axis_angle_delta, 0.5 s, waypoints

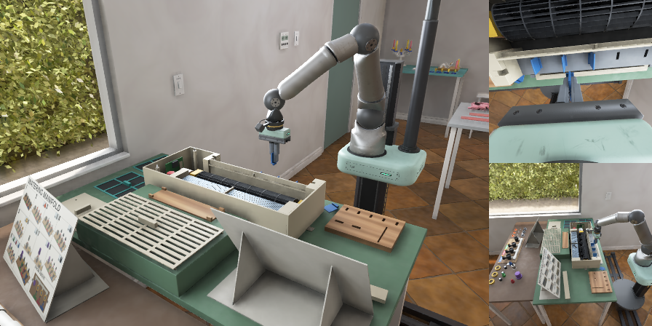R 447 -224 167, 0 1 -100, -1 -100 -1, 3. Base. Camera 1522 414 688, -74 -54 -40, -58 82 -2

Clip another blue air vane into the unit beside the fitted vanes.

position: 1.5 -14.0 -3.2; rotation: -0.83 -0.55 0.13 0.5; gripper: 0.0
base: 0.0 0.0 0.0
